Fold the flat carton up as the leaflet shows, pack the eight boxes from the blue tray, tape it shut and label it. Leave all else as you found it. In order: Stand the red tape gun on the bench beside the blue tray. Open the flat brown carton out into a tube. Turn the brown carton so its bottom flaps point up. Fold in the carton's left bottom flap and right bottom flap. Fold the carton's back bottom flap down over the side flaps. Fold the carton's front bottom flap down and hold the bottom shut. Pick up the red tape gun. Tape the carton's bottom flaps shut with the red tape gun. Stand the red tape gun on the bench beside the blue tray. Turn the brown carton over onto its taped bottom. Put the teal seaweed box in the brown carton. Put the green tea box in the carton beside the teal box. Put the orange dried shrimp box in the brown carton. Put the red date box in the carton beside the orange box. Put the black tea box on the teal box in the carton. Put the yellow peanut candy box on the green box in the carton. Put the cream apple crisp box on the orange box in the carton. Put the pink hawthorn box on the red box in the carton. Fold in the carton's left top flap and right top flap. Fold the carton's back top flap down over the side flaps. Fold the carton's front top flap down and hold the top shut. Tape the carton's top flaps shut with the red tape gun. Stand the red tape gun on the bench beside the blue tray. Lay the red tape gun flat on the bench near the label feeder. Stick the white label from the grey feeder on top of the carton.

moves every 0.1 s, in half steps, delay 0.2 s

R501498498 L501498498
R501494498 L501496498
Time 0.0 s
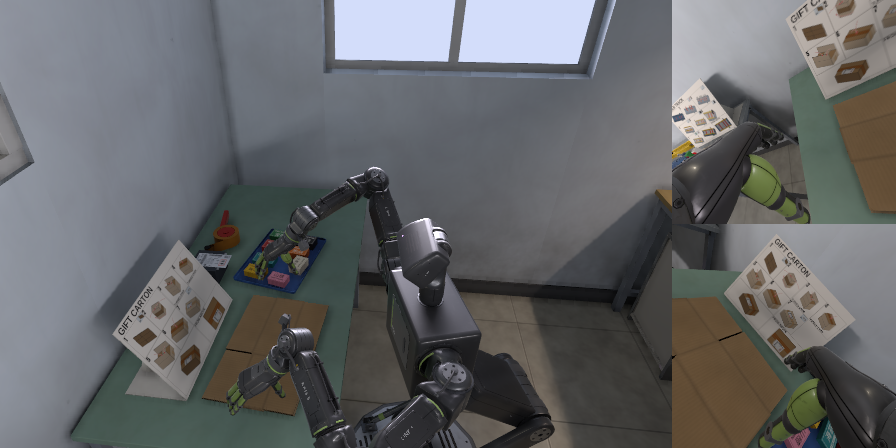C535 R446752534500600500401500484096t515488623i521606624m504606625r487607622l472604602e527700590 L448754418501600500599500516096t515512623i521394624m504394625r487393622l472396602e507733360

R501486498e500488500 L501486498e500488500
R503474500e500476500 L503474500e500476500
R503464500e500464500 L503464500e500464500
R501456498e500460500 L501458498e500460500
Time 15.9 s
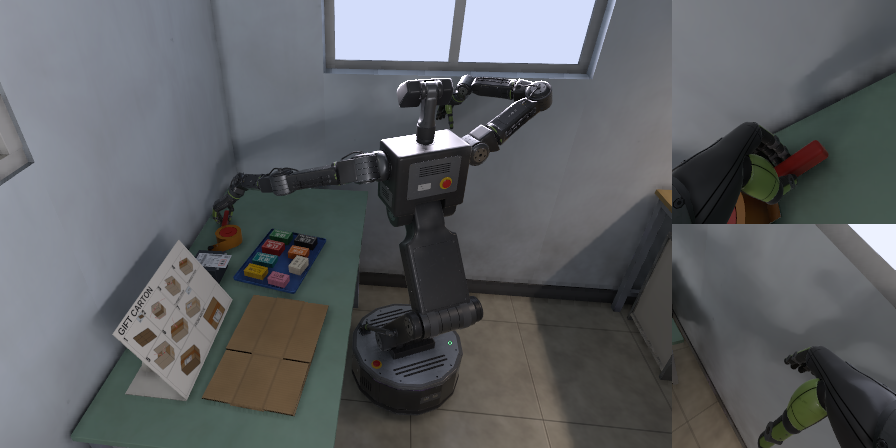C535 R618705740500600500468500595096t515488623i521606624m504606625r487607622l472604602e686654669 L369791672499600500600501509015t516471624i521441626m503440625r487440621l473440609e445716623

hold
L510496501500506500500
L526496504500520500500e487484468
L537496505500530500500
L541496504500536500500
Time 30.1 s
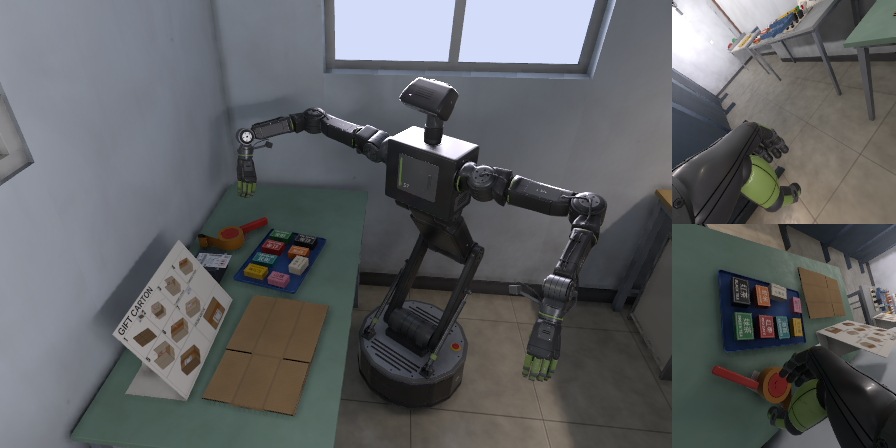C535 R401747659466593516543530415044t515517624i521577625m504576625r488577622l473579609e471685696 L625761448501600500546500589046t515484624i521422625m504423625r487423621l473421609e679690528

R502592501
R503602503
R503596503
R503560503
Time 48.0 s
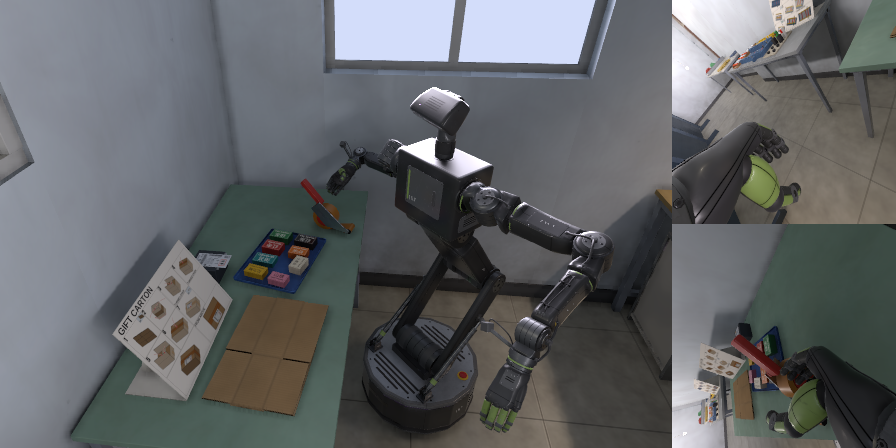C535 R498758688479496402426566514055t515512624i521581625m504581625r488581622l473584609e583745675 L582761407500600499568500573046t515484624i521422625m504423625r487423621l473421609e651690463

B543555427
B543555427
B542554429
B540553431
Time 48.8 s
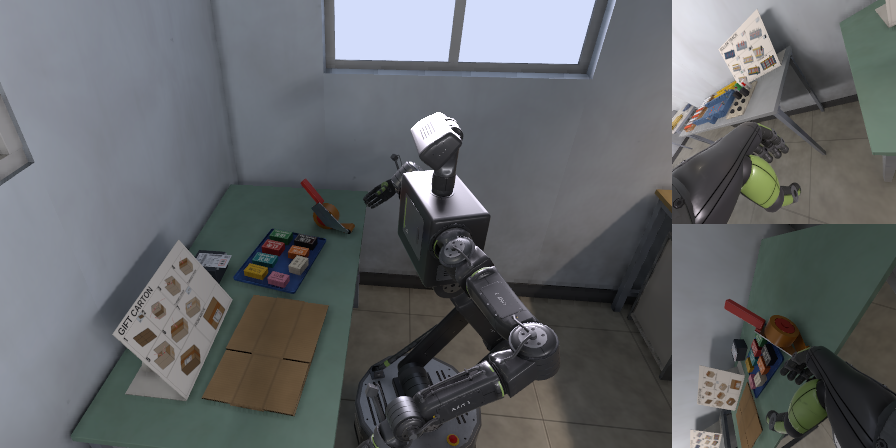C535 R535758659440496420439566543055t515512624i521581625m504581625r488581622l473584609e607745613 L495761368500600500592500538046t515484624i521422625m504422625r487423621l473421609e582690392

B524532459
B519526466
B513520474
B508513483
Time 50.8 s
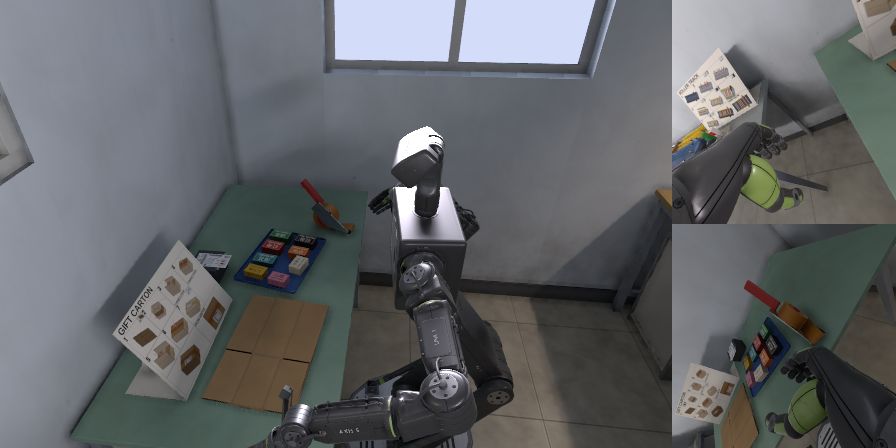C535 R531749632437518424442555560060t515509624i521584625m504584625r488585622l473587609e608745588 L451764378500600499599500516059t515490625i521416625m504416625r487415621l473414609e546692373

R416514442531482495500 L485512564501506498500
R417518440531482495500 L485514564501506498500
R418520439532482496500 L484514565500506500500
R422520437532484496500 L485514564500506500500
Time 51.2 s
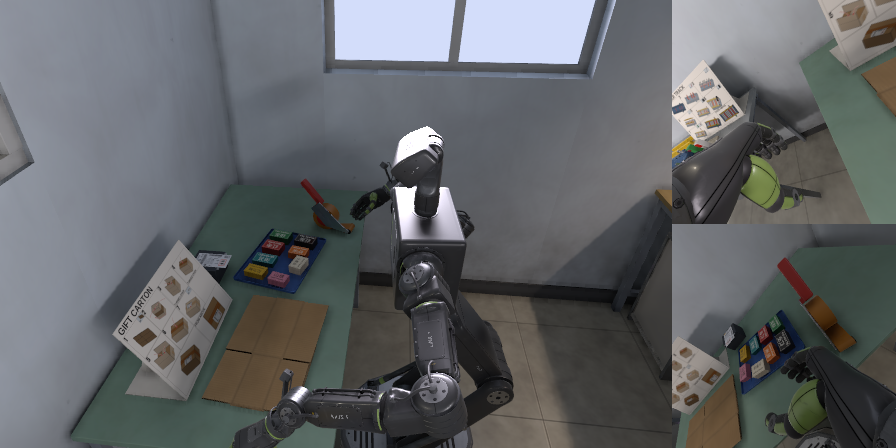C535 R513753620450538423436543563060t515509624i521584625m504584625r488585622l473587609e604748591 L449767392500600500599500511060t515490625i521416625m504416625r487415621l473414609e541696373

R424522435531484495500 L485512564500506500500
R425522434531482495500 L487512565500506500500
R426524432531482495500 L487512565500508500500
R429526432531484495500 L487514565500508500500
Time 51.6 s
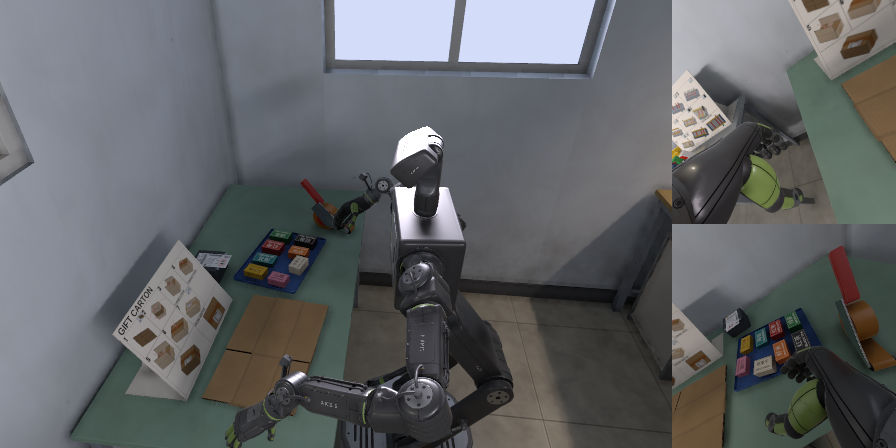C535 R496759606462558428429531563060t515509624i521584625m504584625r488585622l473587609e596750598 L446770406500600500600500506060t515490625i521416625m504416625r487415621l473414609e534700374

R430526430531484495500 L487514565500506500500
R433526427531482495500e416520534 L487512565500506500500
R436526424531482495500 L487512562501506498500
R438526421532482496500 L487512562501506498500e460522516
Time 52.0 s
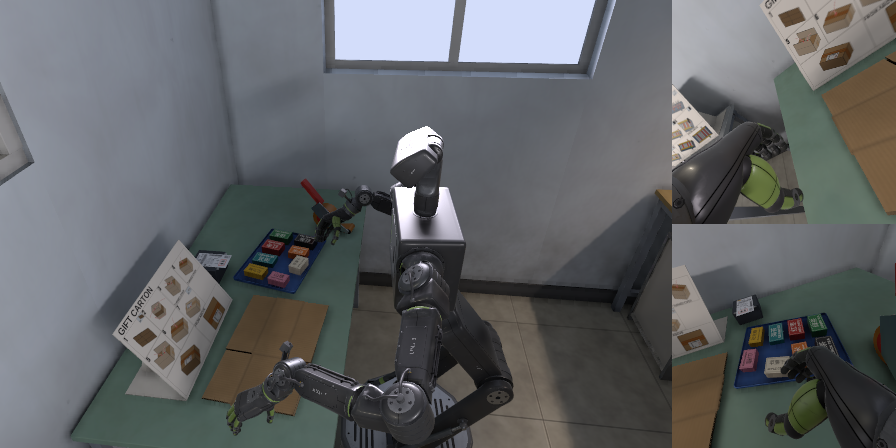C535 R480765591474576440422520559060t515509624i521584625m504584625r488585622l473587609e581753607 L443773420500600500600500501060t515490625i521416625m504416625r487415621l473414609e527706377

R440526420532482496500 L488512563500506500500e458520519
R444526418531482495500 L487512565500506500500
R449526415531482495500 L488512563500506500500
R453526410531482495500 L488512563500506500500
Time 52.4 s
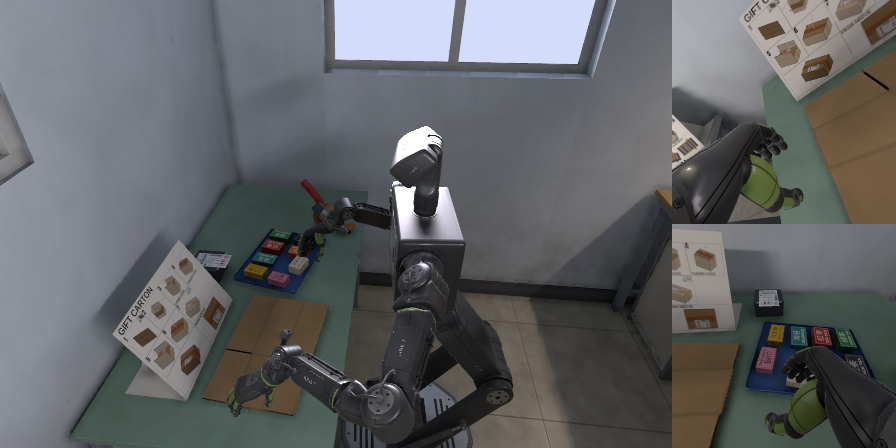C535 R466772575485589457415510551060t515509624i521584625m504584625r488585622l473587609e558758609 L441776433501600500600499496060t515490625i521416625m504416625r487415621l473414609e518712381

R457524406531482495500 L490512565500508500500
R464522404531482495500 L490512565500508500500
R471520402531482495500 L491512563502506501500
R479516398529482496500 L491510563502506501500
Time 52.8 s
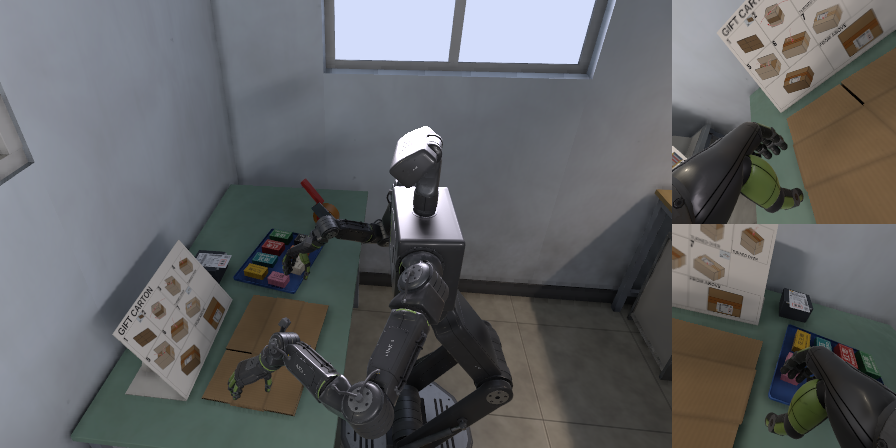C535 R456778556494597478409504541060t515509624i521584625m504584625r488585622l473587609e535763597 L438779447501600500600499491060t515490625i521416625m504416625r487415621l473414609e509718388

R486512402529482496500 L491510558500506500500
R495506441518488497500 L495504537
R500500482
hold
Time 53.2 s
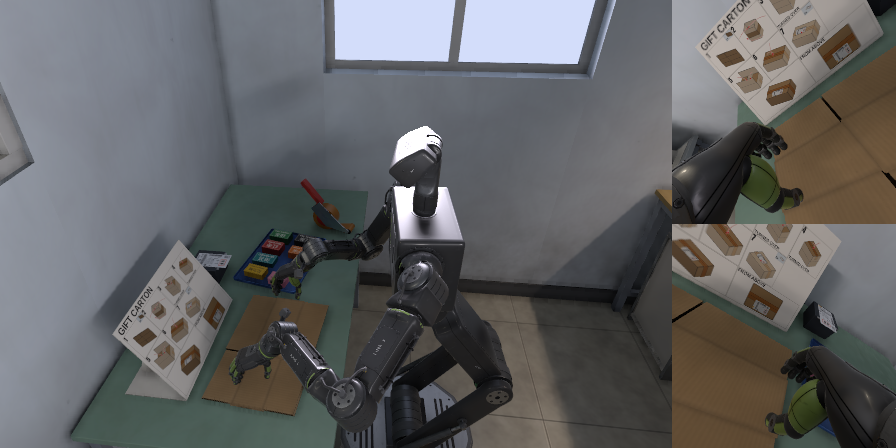C535 R451781536500600500404500529060t515509624i521584625m504584625r488585622l473587609e521764582 L436782460501600500599499487060t515490625i521416625m504416625r487415621l473414609e503723394

hold
L502498501
hold
R504498501
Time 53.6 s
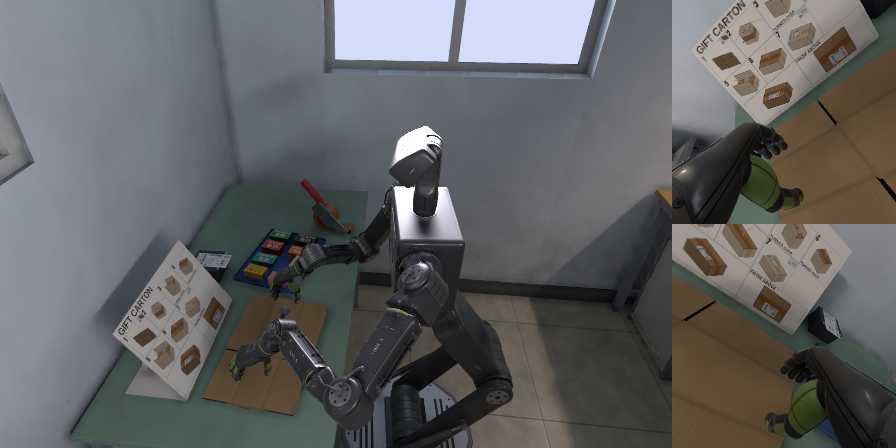C535 R451781535500600500404500528060t515509624i521584625m504584625r488585622l473587609e521764582 L436782461500600500599500487060t515490625i521416625m504416625r487415621l473414609e503723394

hold
hold
hold
R502522501 L503522500499500502500e497504503
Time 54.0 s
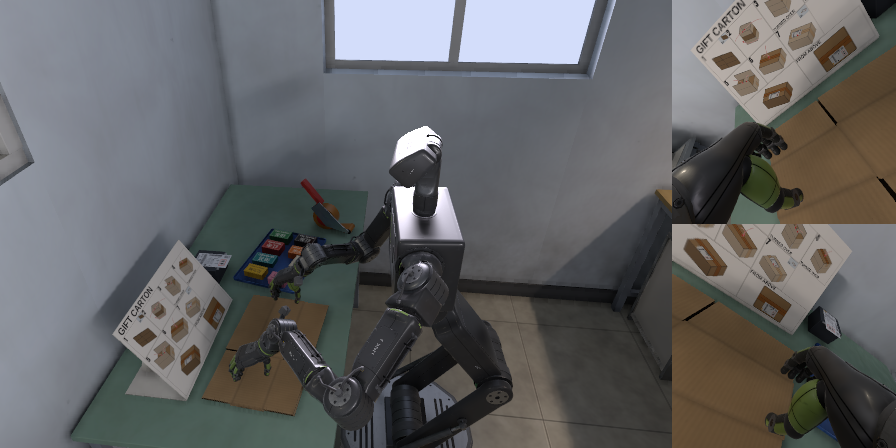C535 R451781535500600500404500528060t515509624i521584625m504584625r488585622l473587609e521764582 L436782460501600500599499487060t515490625i521416625m504416625r487415621l473414609e503723394

R502546501 L503544500
R504550501 L503548500
R502540501 L504542501
R502530501 L502530501
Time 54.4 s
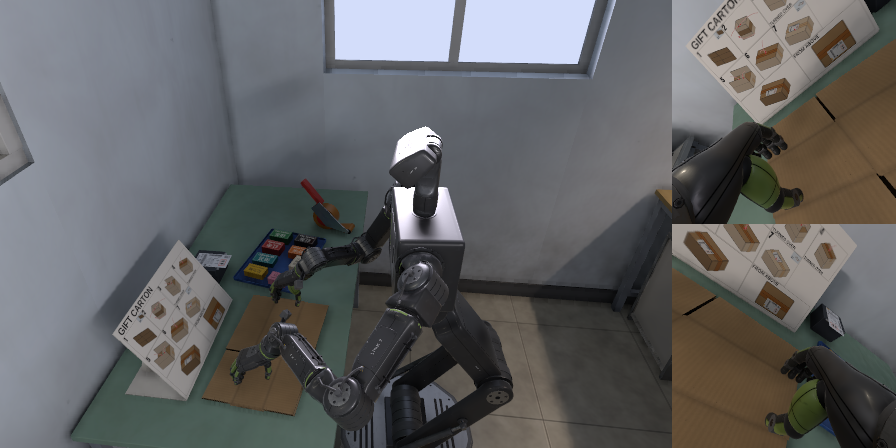C535 R451788535500600500404500528060t515509624i521584625m504584625r488585622l473587609e524766583 L436788460500600500599500487060t515490625i521416625m504416625r487415621l473414609e503726395

R502518501 L502518501
R502512501 L502512501
R501514498m500500501e499498504 L503514500
R500514487t500500501i501500500 L500514487
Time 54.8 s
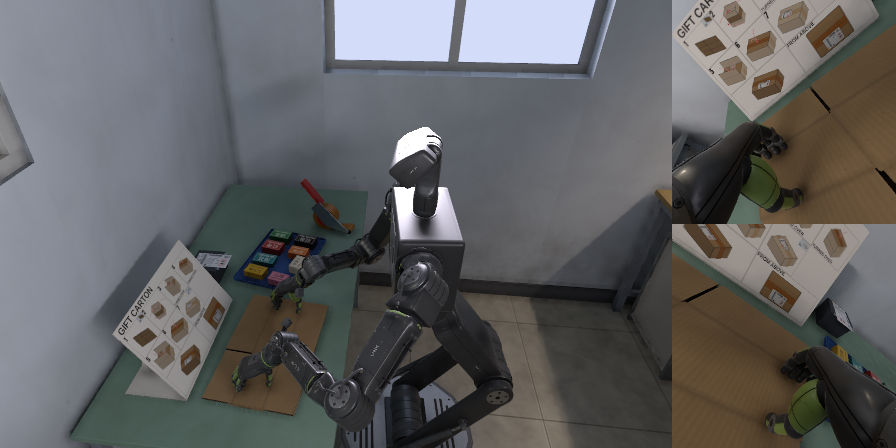C535 R451793535500600500404500528060t515509624i520584625m504584625r488585622l473587609e526766583 L436794460500600500599500487060t515491625i521416625m504416625r487415621l473414609e503728396

R499514476 L499514473
R499514465t503501501m501501501 L497514463
R498514459 L497514458t495499499
R498514459t509501501 L496512455t493499499
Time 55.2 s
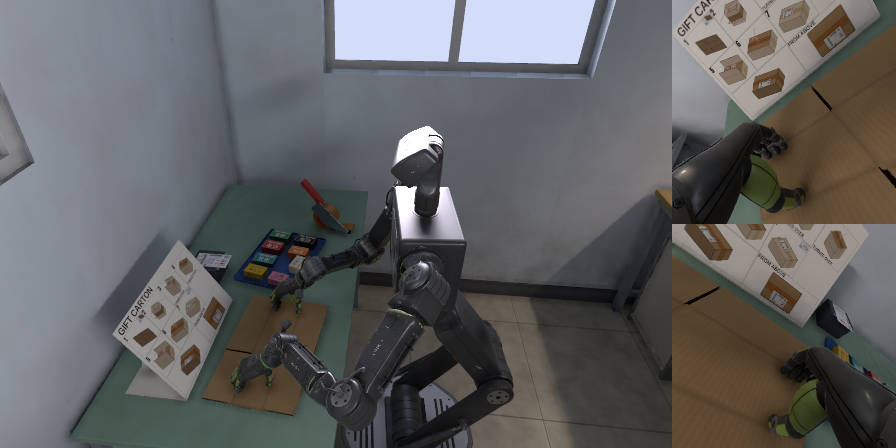C535 R451793533500600500404500529060t509509624i521584625m503584625r488585622l473587609e524766580 L435794458500600501599500487061t520492625i521416625m504416625r487415621l473414609e504727395

R498514462t510501501 L497512458t492498499
R498514462t511501501 L497510461t493498500i500501500
R498516462t512502501m501501501 L497510461
R498514462 L497510461t495499500
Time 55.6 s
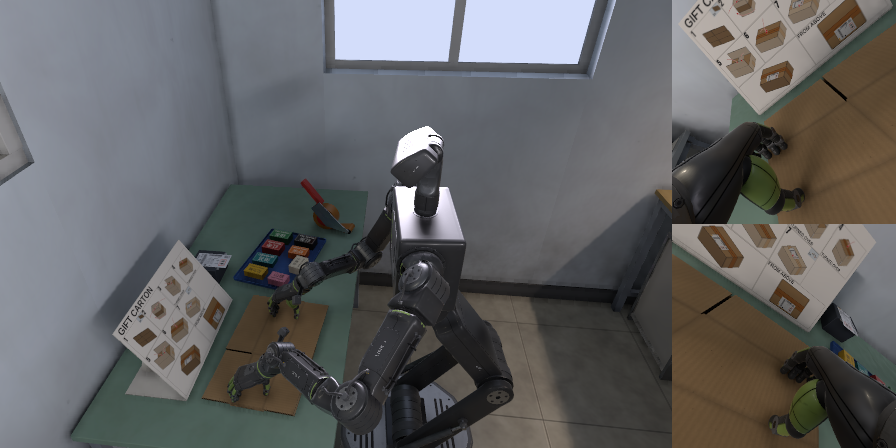C535 R449793525500600500404500528061t512508624i521584625m503584625r488585622l473587609e521766574 L434794451500600501599500487061t517491624i521415625m504416625r487415621l473414609e507725392

R500514463 L497510463
R502514473t510503500m501501501 L498510475t496499500
R502514486
Rt510502500
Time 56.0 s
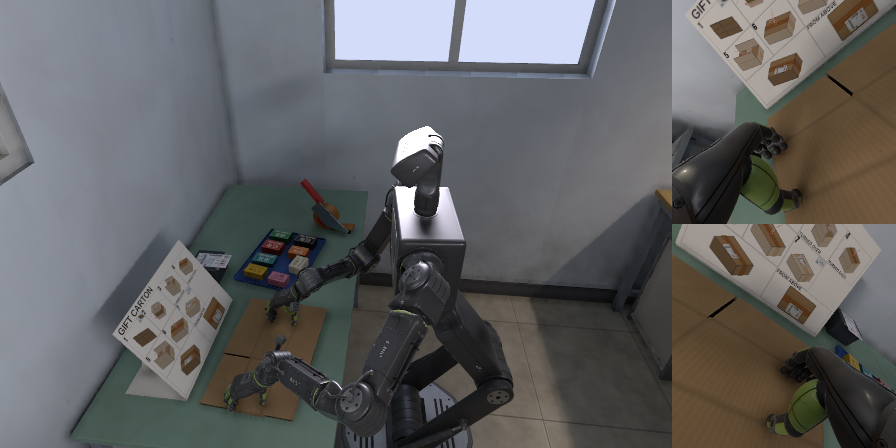C535 R448793519499600500404499528061t513509625i521584625m504585625r488585622l473587609e520766569 L433794444500600500599500487060t514491624i521416625m504416625r487415621l473414609e509723389

Rt510503500m500500501 Lt498499500
Rt511503500
Ri499501500 Lt499499501
R504512495m500500502 L501506498
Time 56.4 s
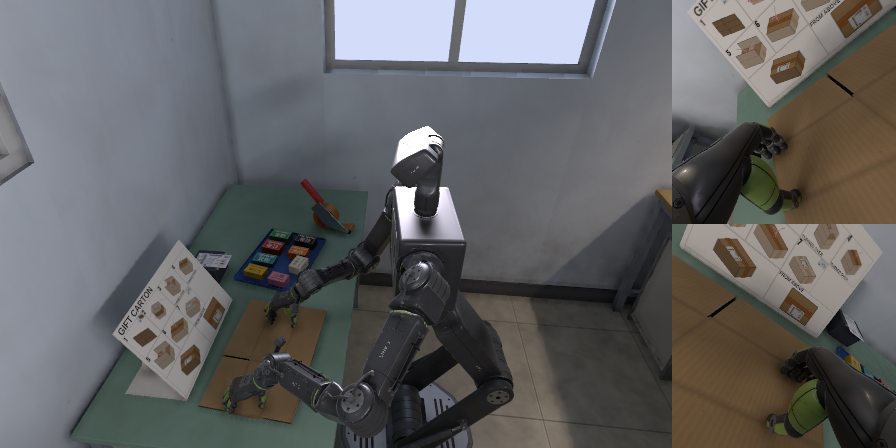C535 R448793519499600500404499528061t514509624i521584625m505585625r488585622l473587609e520766569 L433794443500600500599500487060t513491624i521416625m504416625r487415621l473414609e509723389

R504494501 L503490503t500499501e498490496
R505478512t511503500m500499502 L505474515e495486496
R505476541t500501500 L508472541t501501500
R509486560t493499500m499499499 L512486560t502501499
R509504552t492498500e515498544 L512502554
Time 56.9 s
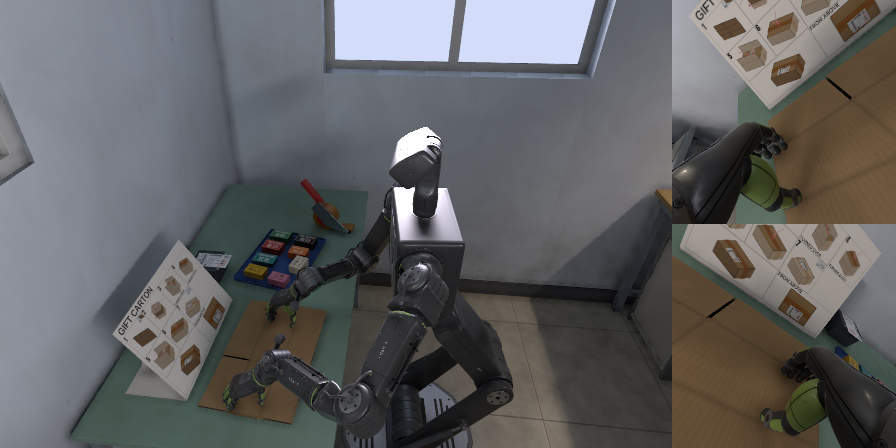C535 R449791522500600500404500528058t524511624i521585625m505585627r488585622l473587609e520766572 L433791446500600500599500487059t513490625i521416625m504416625r487415621l473414609e508722390

R505516528500498500500t494498500 L507514529
R502522510 L504522508
R501522498 L503524500
R501514490 L499514489
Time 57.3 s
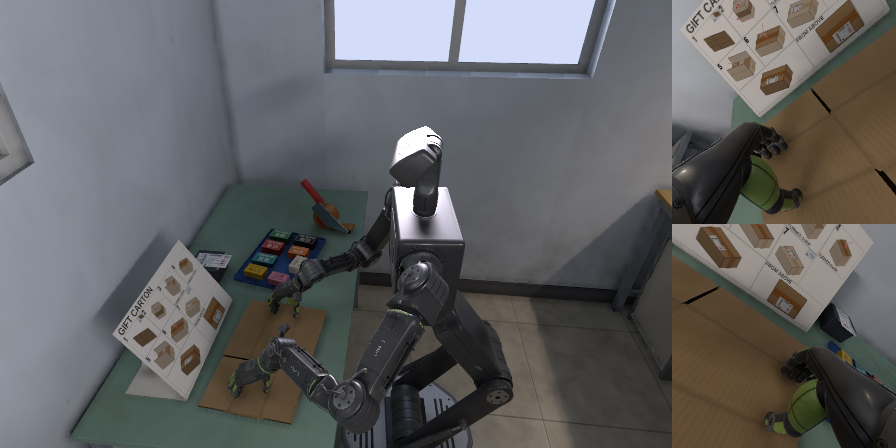C535 R450793529500600500404500527060t515510624i521585625m504584625r488585622l473587609e523766578 L435794454500600500599500487060t515491624i521416625m504416625r487415621l473414609e506725393

R501516480m501501500 L500512479i500499500
R499516473m501501500 L496512471t499499501
R500514469500502500500t505499501 L496512468
R500514469500502500500t508499501 L496512465t496499501i499499500
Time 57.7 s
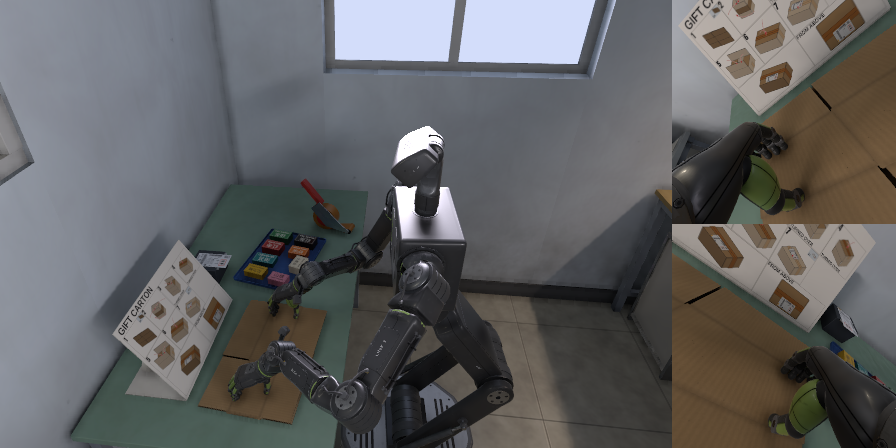C535 R449793527500600500404500528060t509510624i521585625m503584625r488585622l473587609e522766575 L434794452500600500599500487060t518491624i521416625m504416625r487415621l473414609e506725392

R502514467t510500501i501500500 L496512465t494498500
R499514470t511500501m501502501 L499512467
R499514473t511501501 L499510470t495499500
R501514483i500499500 L500510479
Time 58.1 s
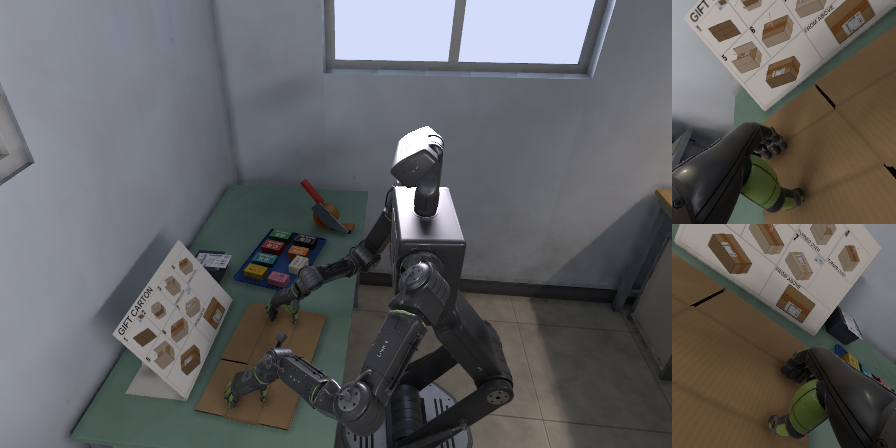C535 R449793520500600500404500528061t512508624i521585625m504584625r488585622l473587609e520766570 L433794446500600501599500487060t517491625i521415625m504416625r487415621l473414609e508723390

Rt510502501 L500510487t495499500i500501500
hold
Rm500502501 Lt494500499
hold
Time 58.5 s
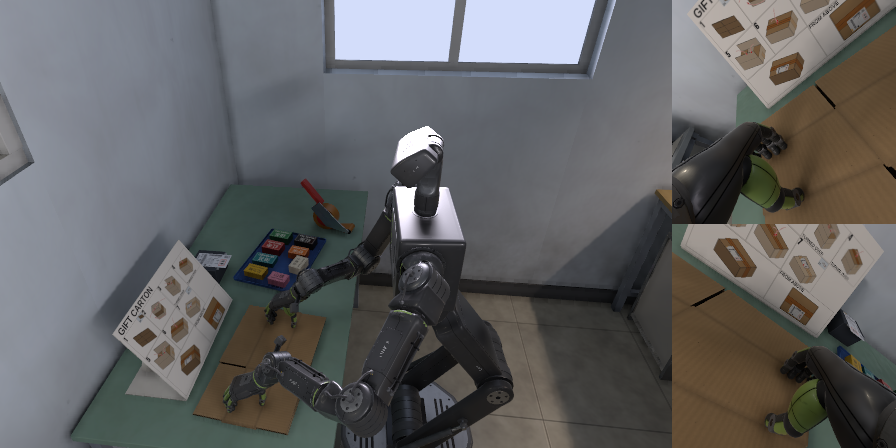C535 R449793519500600500404500528060t516509625i521584625m505584625r488585622l473587609e520766569 L433794444500600501599500487060t517491625i521415625m504415625r487415621l473414609e509723390

Rt505501500 Lt493499499
R501512498t504501500 L501506493t493499500i500502501
R503492500t503501500 L502488491
R505472507m500502501 L500466487t492499500
R507460529t497500500m499500500 L494456476t499500500
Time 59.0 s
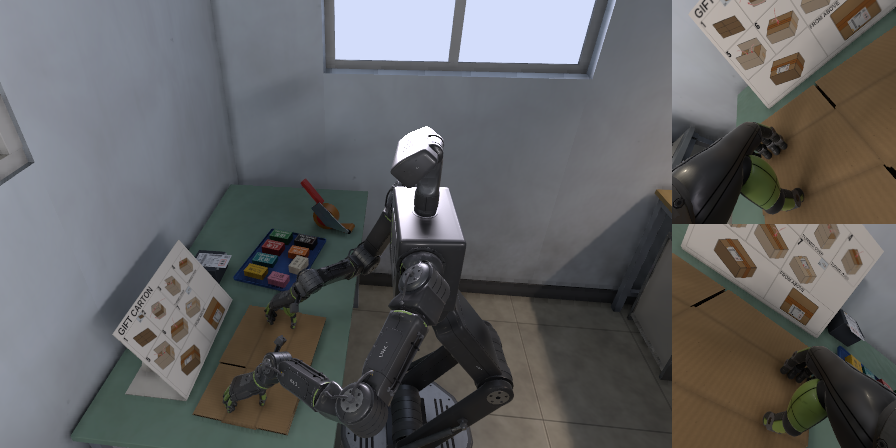C535 R449793518500600500404500528060t519509625i521584625m505584625r488585622l473587609e520766568 L433794444500600500599500487060t516490624i521415626m504415625r487415621l473414609e509722389

R513464553t495500499e502496541 L492462459499502502500t504501500i500499499
R519474571500502500500m500499499e510496556 L490472447
R519480579 L488478440500502500500
R518482581t498499500 L486480436t502500500
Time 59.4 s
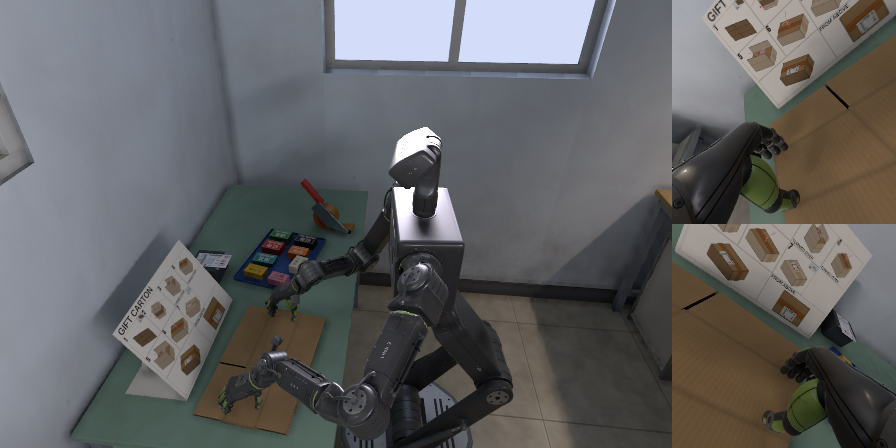C535 R450786526500600500404500528060t517510624i521584625m504585626r488585622l473587609e521766576 L431787436500600500599500487059t513490624i521417626m504415625r487415621l473414609e512717385

R516484574 L486482439t501500500
R511490546 L493488462e505484494
R504496517 Le500490497
R500498503500502500500
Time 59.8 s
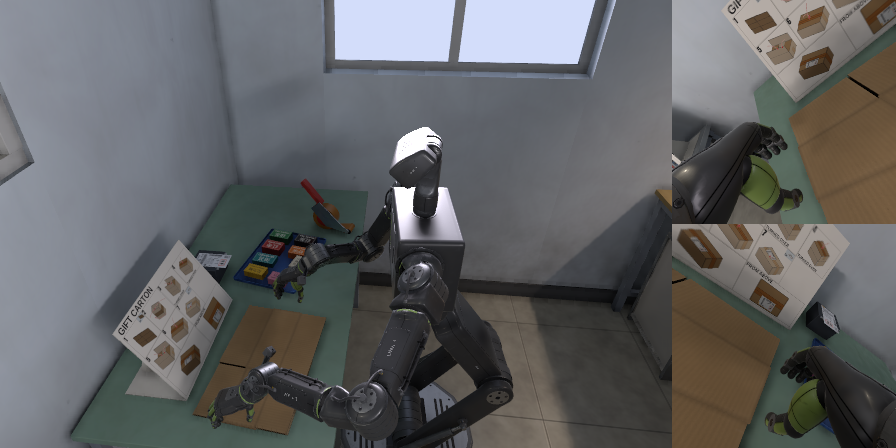C535 R454783542500600500404500529060t515509624i521584625m504585625r488585622l473587609e526765587 L428784423500600500599500486060t515491624i521416625m504415625r487415621l473414609e515712383

hold
R502498501
hold
hold
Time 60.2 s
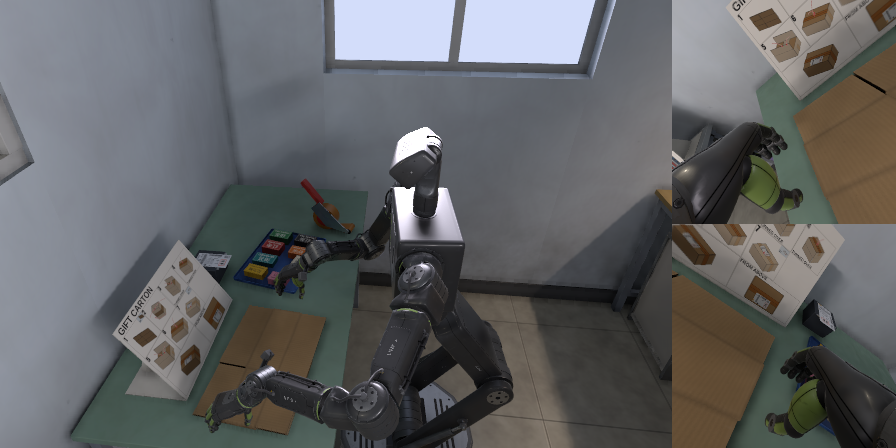C535 R454783543500600500405500530061t515509624i521584625m504585625r488585622l473587609e526765587 L428783423500600500599500486060t515491624i521416625m504415625r487415621l473414609e515712383

hold
L502498504
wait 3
R503520500 L503518503
R503542497 L502540504
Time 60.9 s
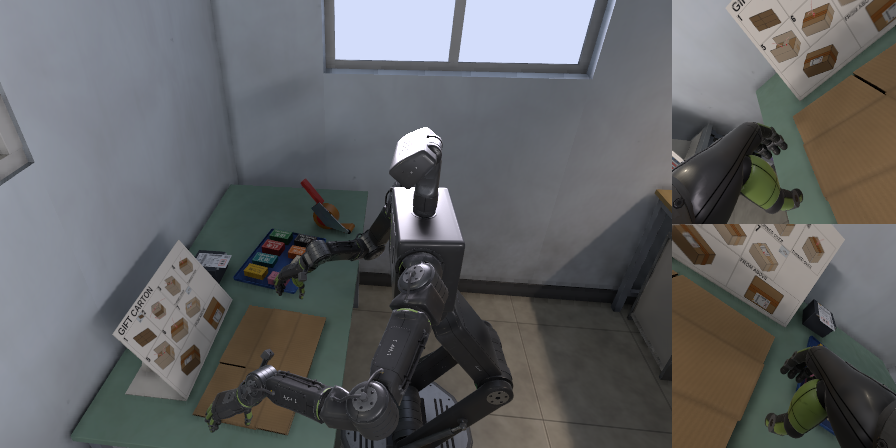C535 R454783543500600500405500530061t515509624i521584625m504585625r488585622l473587609e526765587 L428783423500600500599500486060t515491624i521416625m504415625r487415621l473414609e514712383

R503548497 L502548507
R501542496 L502542507
R501534496 L502534507
R501524496e503500500 L502524507
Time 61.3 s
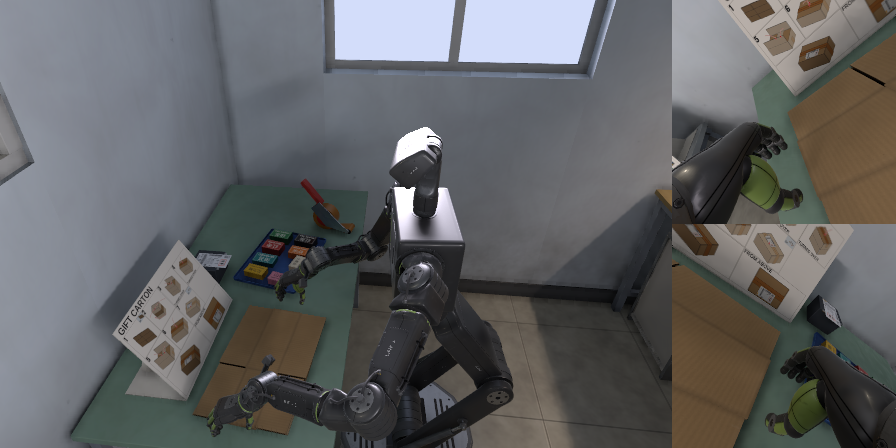C535 R454791542500600500405500530061t515509624i521584625m504585625r488585622l473587609e530766587 L428792424500600500599500486060t515491624i521416625m504415625r487415621l473414609e513716385

R500512497 L503510505499502502500
hold
R502498501 L502498501500500500500
L502498501
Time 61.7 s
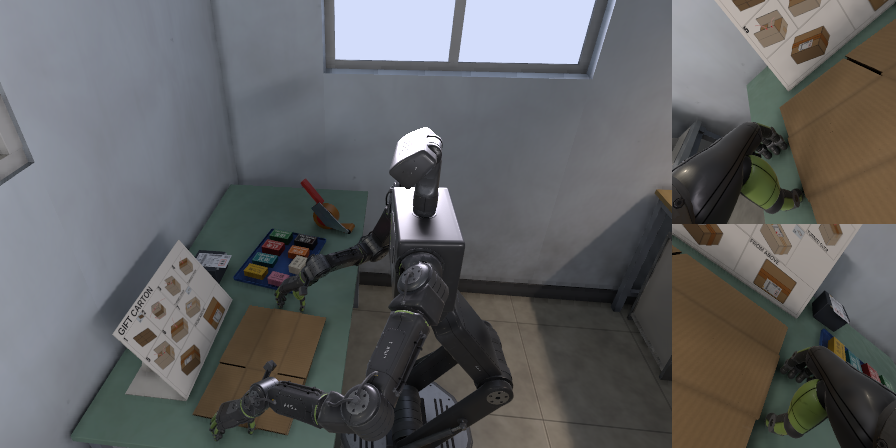C535 R454796541500600500405500530061t515509624i521584625m504585625r488585622l473587609e531767587 L428796425500600500599500485060t515491624i521416625m504415625r487415621l473414609e512718386

hold
hold
R502502501 L502502501
R502506501 L502504501
L502506501
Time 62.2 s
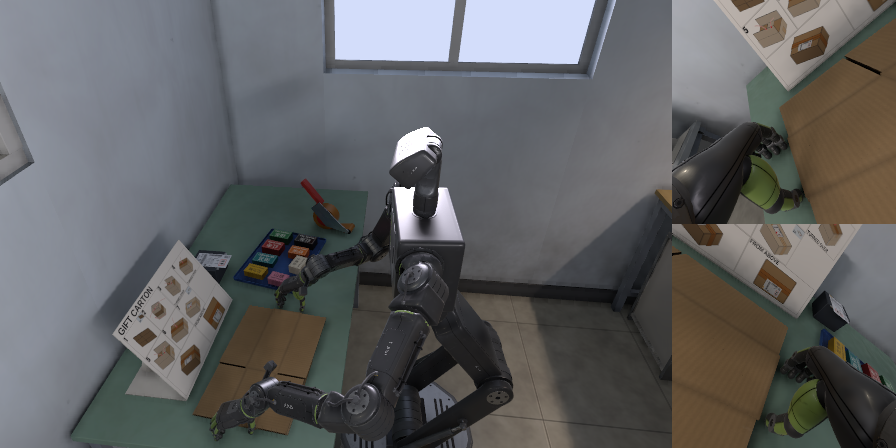C535 R454796541500600500405500530061t515509624i521584625m504585625r488585622l473587609e531767587 L428797425500600500599500485060t515491624i521416625m504415625r487415621l473414609e512718386

hold
hold
R502506501t500501500m500499500 Lt501498500
R502510501
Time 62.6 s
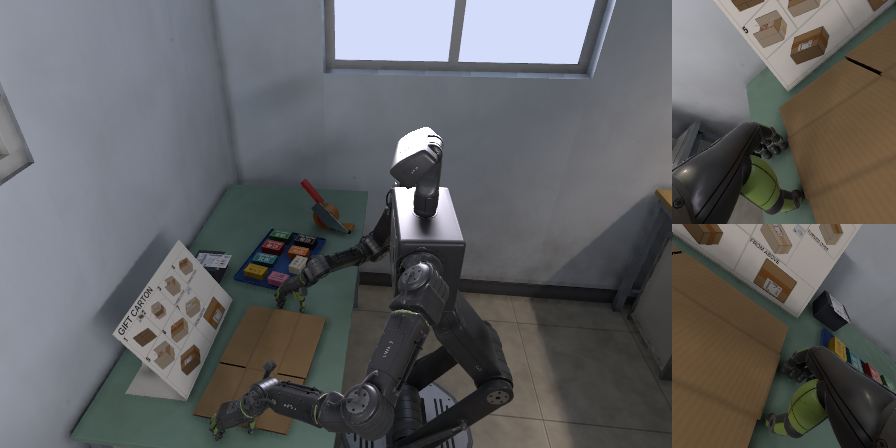C535 R454797541500600500405500530061t514508624i521584625m504584625r488585622l473587609e531767587 L428797425500600500599500485061t515492624i521416625m504416625r487415621l473414609e512718386

Rt501501500
Rm500500501
Rt501502501
Lt501497501
R503510500 L503506503
R501510493 L505506510
R499510486t502503500 L504508517t502498500
R498508480 L505510522
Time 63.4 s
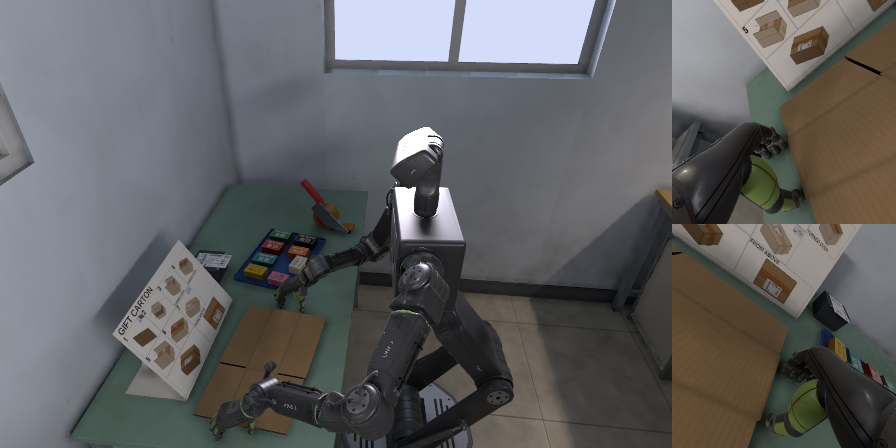C535 R454797540500600500405500530061t514508625i521584625m504584625r488585622l473587609e530767586 L428797425500600500599500485060t514491625i521416625m504415625r487415621l473414609e512719386

R497508479t505503500 L506510524t505498500
R497508485 L506510521
R500506487t506502500i501501500 Lt506499500
R500500487 L506504518t508499501i502501501
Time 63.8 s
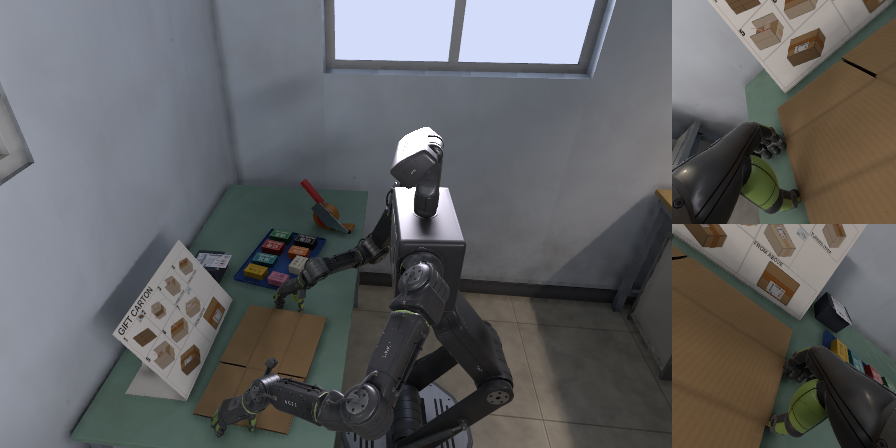C535 R453797538500600501405500531059t512509624i520584625m504584625r488585622l473587609e529767583 L428797428500600499599500486059t512490624i519415625m504415625r487415621l473414609e511719387

R500490487t508502500i502501500m500501500 L504494520
R502482486i503500500 L504486520t509500501
R502474486t509500501 L504476520506502500500t510501500i503502500
R502470486t510499501 L506466521508502499500t510501500
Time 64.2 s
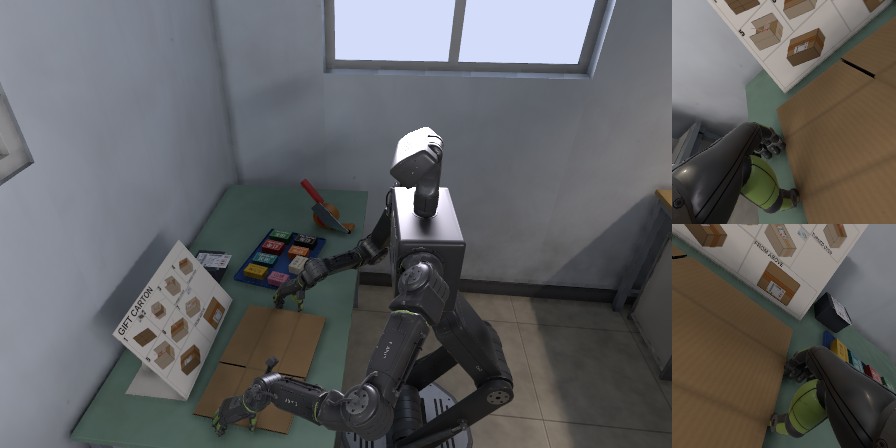C535 R453796537500600501405500531059t512511624i519585625m504584626r488585622l473587609e528767583 L428796428500600498599500486059t512489625i519415626m504415625r487415621l473414609e512719386

R502468486i504499501 L505458522513502500500t511502500i504502500
R500468484t511499500 L503452524517502499500t512502500
R500472484t512499500i504498501 L503450524521504497500
R500480484t512498500i504498500 L504444527524504497500t513501500i505502500
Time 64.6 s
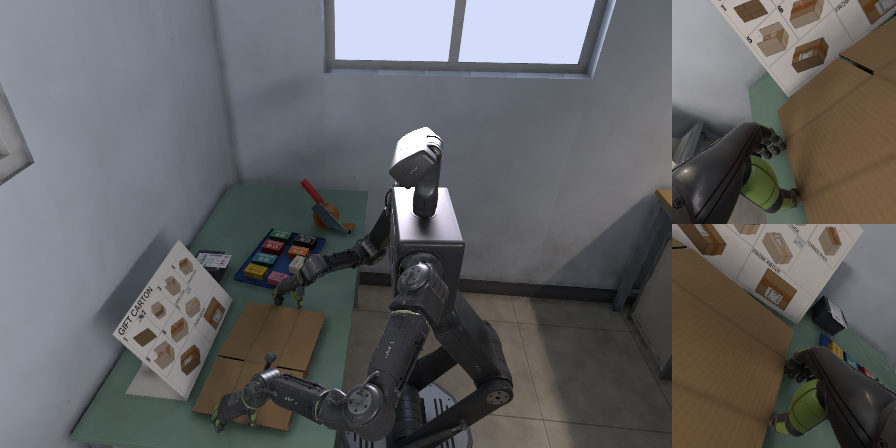C535 R453791537500600501405500531059t512511624i519585625m504585625r488585622l473587609e526767582 L429789428501600503599500487059t512489624i519415625m504415625r487415621l473414609e514715384

R500486484t513498500i504498500 L507440529527502496500t513501500
R501492483494498500500 L507434532531502495500t513501500
R501498483490498502500t513499500i504499500 L507432538534502494500t514501500i505502500e506478492
R502508486485498503500t514499500 L510428547535502493500i505502500e505480494
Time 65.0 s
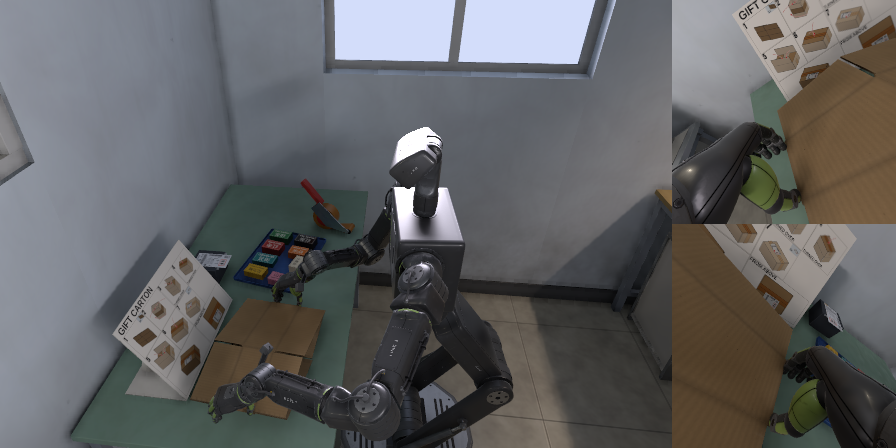C535 R452787536500600501405500531060t513510624i520584626m504585625r488585622l473587609e525766581 L429777430504598518599499486059t513490624i520416625m504415625r487415621l473414609e516711381

R502516486478498505500i504499500 L513424556538504493500e504484495
R503520484474496506500t515499500 L515424563538504493500t513500501i504500501
R503518481471496507500i504499500 L517428567538502493500
R502512479466498506500t516498500e533504517 L517436567538500493500t510498501
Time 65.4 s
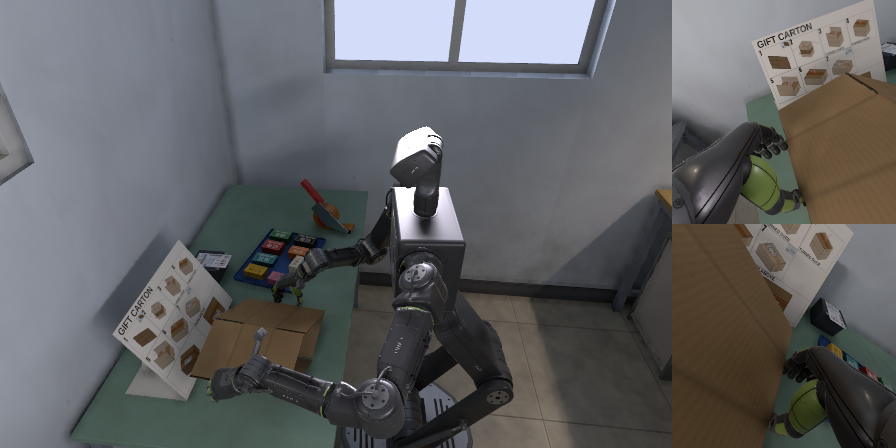C535 R452790537497600491405500531060t512510624i521584625m504585625r488585622l473587609e531767585 L431759437509591541599497485061t517492624i522417625m504415625r487415621l473414609e518706380

R501502477464498506500 L517446567535500493500t508498500
R501490474462498507500 L515456565531500492500t505498500i499498500
R499480473461500509500 L517462564526500494500t498499500i497499500
R497464469461500509500t510499500 L515468560522500495500t494498500i496499499
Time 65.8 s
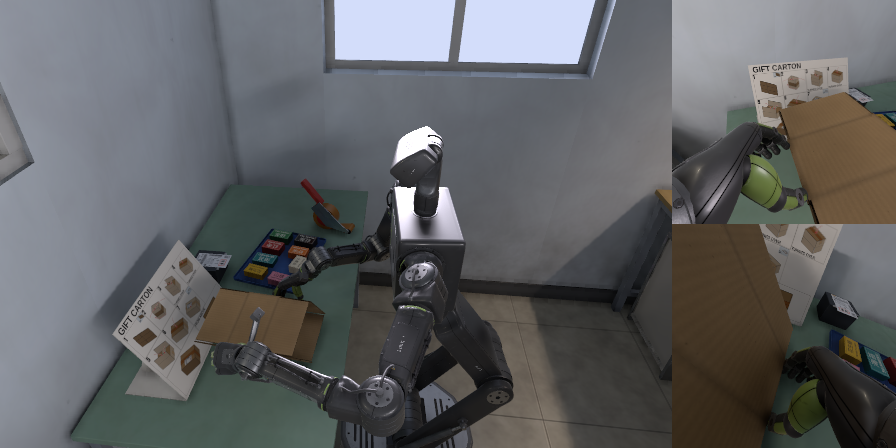C535 R452791534493594468404503529060t518509624i523584625m504585625r488585622l473587609e538768589 L434744450514577563598495483061t524492625i525417626m504415625r487415621l473414609e517706380

R496448465464500509500t507499500i498500500 L515472557518498497500t492498500
R494440458471502507500t504500500i497501500 L512478544511498499500t491498500
R492438454476502503500t502501500i497501500 L510484532507500501500t491499500
R492440451482500503500t501501501 L506490521506500500500
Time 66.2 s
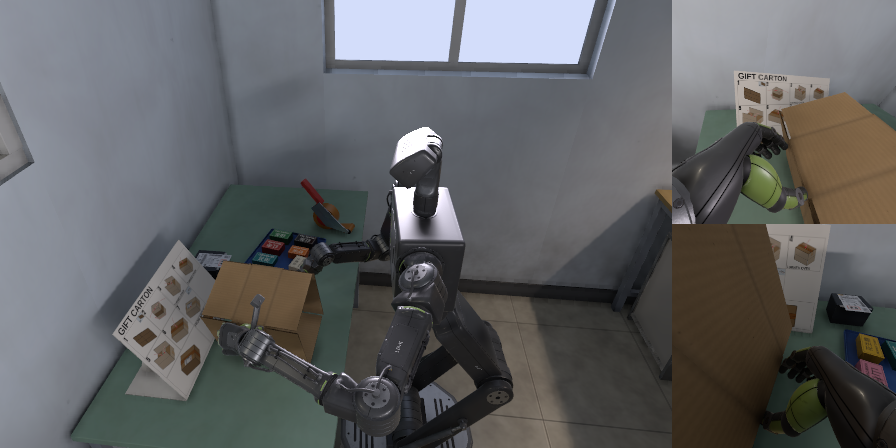C535 R451783527487582444404504528061t523508624i524583625m504585625r488585622l473587609e540769588 L436736462517566573598494483060t520491625i521416625m504415625r487415621l473414609e516706381

R491442448486500504500t499501501 L505496512506500500500t495499499
R491440445489500504500t497501501e462500458 L504496508
R492444451490500502500t496501500e463498460 L504496508503500500500
R495466472t497501500e477500475 Lt500501500
